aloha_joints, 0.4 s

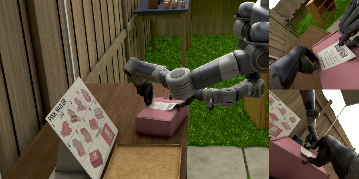R joints -20 -6 -43 103 -92 -78 80, 409 -32 893, 76 -24 -61, 59 -15 79, 17, tips 14 22 124, 15 65 125, 6 43 73, -10 40 66, -21 40 59. L joints 7 75 -81 51 107 -69 -65, 534 -66 875, -1 -2 -100, 18 98 -2, 8, tips 18 -37 123, 24 -59 125, 6 -60 126, -10 -40 66, -21 -39 59. Torso joints 544. Base. Camera 302 1637 1595, 16 -92 -36, -99 -14 -7
[0.124, 1.314, -1.408, 0.891, 1.864, -1.204, -1.127, 0.08, 0.018, -0.037, 0.123, 0.024, -0.059, 0.125, 0.006, -0.060, 0.126, -0.010, -0.040, 0.066, -0.021, -0.039, 0.059, -0.341, -0.106, -0.751, 1.789, -1.609, -1.367, 1.396, 0.17, 0.014, 0.022, 0.124, 0.015, 0.065, 0.125, 0.006, 0.043, 0.073, -0.010, 0.040, 0.066, -0.021, 0.040, 0.059, 0.544, 0.000, 0.000, 0.000]

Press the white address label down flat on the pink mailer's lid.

[0.119, 1.300, -1.411, 0.869, 1.860, -1.199, -1.151, 0.19, 0.008, -0.028, 0.125, 0.024, -0.062, 0.125, 0.007, -0.060, 0.126, -0.010, -0.040, 0.067, -0.021, -0.039, 0.059, -0.379, -0.129, -0.797, 1.798, -1.635, -1.447, 1.402, 0.11, 0.015, 0.029, 0.124, 0.015, 0.065, 0.125, 0.006, 0.043, 0.074, -0.010, 0.040, 0.066, -0.021, 0.039, 0.060, 0.544, 0.000, 0.000, 0.001]
